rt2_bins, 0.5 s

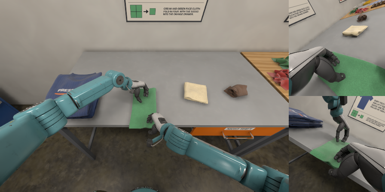R 422 -26 843, 15 35 -93, 98 5 18, 37, tips 15 21 125, 21 73 125, 4 73 126. L 587 8 868, -16 -25 -95, -83 56 0, 38, tips 15 -21 125, 21 -73 125, 4 -74 126. Base. Head 0 49. Camera 134 0 1398, 66 0 -75, 0 -100 0

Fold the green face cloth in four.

0 127 123 127 127 99 139 158 128 128 128 128 128 128 128 127 128 73 165 139 102 91 160 158 128 128 128 128 128 128 128 129 129 128 128 128 128 128
